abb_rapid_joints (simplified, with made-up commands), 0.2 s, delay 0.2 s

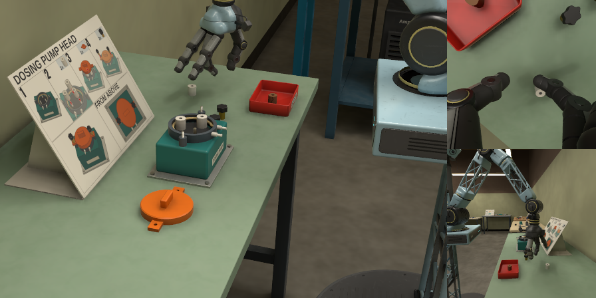R joints 16 30 -12 116 10 36 -84, 579 -247 99, -1 0 -100, 64 77 -1, 36, tips 0 -30 176, 30 124 157, 0 29 178, -30 125 157. Torso joints 497. Camera 248 1566 856, 15 -86 -48, -98 -19 3
MoveAbsJ [15.7,29.8,-11.8,116.2,9.7,35.6,-84.4], v10, fine, tool0;
g_MoveTo 35.9;
Set_thumb [0.0,-30.5,175.5];
Set_index [30.3,124.4,157.2];
Set_middle [0.0,28.7,178.2];
Set_ring [-30.3,124.9,156.6];
Set_torso [496.7];

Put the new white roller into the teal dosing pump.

MoveAbsJ [10.5,37.4,-16.2,104.3,15.7,40.7,-65.1], v300, fine, tool0;
g_MoveTo 36.1;
Set_thumb [0.0,-30.7,175.4];
Set_index [30.3,124.9,157.3];
Set_middle [0.0,28.9,178.1];
Set_ring [-30.3,124.2,157.1];
